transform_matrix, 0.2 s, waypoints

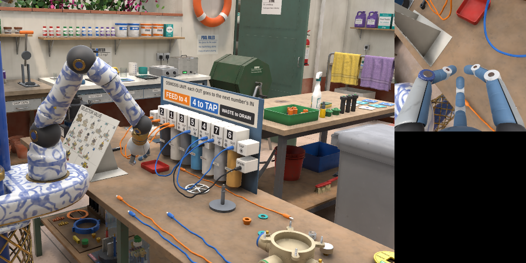R 412 -62 149, 26 61 -75, 15 -79 -59, 18, tips 0 -17 147, 15 8 147, -15 9 147. Base. Camera -475 -1553 741, 61 75 -26, 78 -62 4
matrix: 0.954 0.154 0.257 0.412 -0.037 -0.790 0.612 -0.062 0.298 -0.593 -0.748 0.149; gripper: 0.018; thumb: 0.000 -0.017 0.147; index: 0.015 0.008 0.147; middle: -0.015 0.009 0.147
base: 0.000 0.000 0.000

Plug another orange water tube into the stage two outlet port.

matrix: 0.985 0.085 0.151 0.370 -0.041 -0.732 0.680 -0.099 0.168 -0.676 -0.717 0.117; index: 0.015 0.009 0.147; middle: -0.016 0.009 0.146
